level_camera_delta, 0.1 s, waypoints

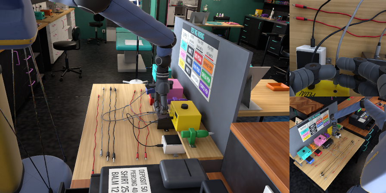R 111 560 1001, 4 99 -14, -13 14 98, 1, tips 0 -14 159, 15 7 161, -15 11 160. Base. Camera 1501, 2 43 90, 100 -5 0

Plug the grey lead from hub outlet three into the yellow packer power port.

R503500501499502502499t500513491i500488493m500488493 B500500500
